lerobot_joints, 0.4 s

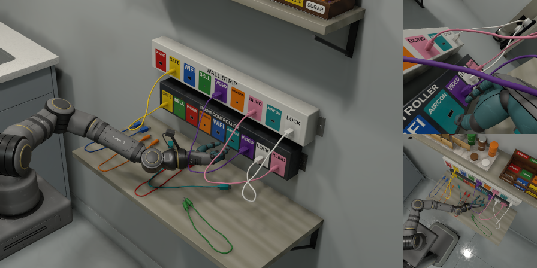R joints -35 95 -71 100 39 -35 146, 624 -239 134, 100 0 3, 0 -100 0, 14, tips 13 21 105, 13 59 106, 6 36 62. Torso joints 578. Base. Camera -462 -1205 1139, 60 58 -55, 71 -70 3
{"j1.pos": -35.5, "j2.pos": 95.1, "j3.pos": -70.9, "j4.pos": 99.8, "j5.pos": 39.3, "j6.pos": -34.8, "j7.pos": 146.3, "grip.pos": 18, "thumb_x.pos": 12.5, "thumb_y.pos": 20.6, "thumb_z.pos": 104.8, "index_x.pos": 12.9, "index_y.pos": 58.5, "index_z.pos": 105.9, "middle_x.pos": 5.5, "middle_y.pos": 36.3, "middle_z.pos": 62.3, "t1.pos": 577.5, "forward.pos": 0.0, "left.pos": 0.0, "turn_left.pos": 0.0}

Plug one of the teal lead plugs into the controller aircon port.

{"j1.pos": -42.2, "j2.pos": 96.3, "j3.pos": -70.8, "j4.pos": 102.5, "j5.pos": 46.3, "j6.pos": -19.8, "j7.pos": 138.0, "grip.pos": 17, "thumb_x.pos": 12.7, "thumb_y.pos": 20.6, "thumb_z.pos": 104.8, "index_x.pos": 12.8, "index_y.pos": 58.4, "index_z.pos": 105.8, "middle_x.pos": 5.5, "middle_y.pos": 37.0, "middle_z.pos": 62.0, "t1.pos": 577.5, "forward.pos": 0.2, "left.pos": 0.0, "turn_left.pos": 0.0}
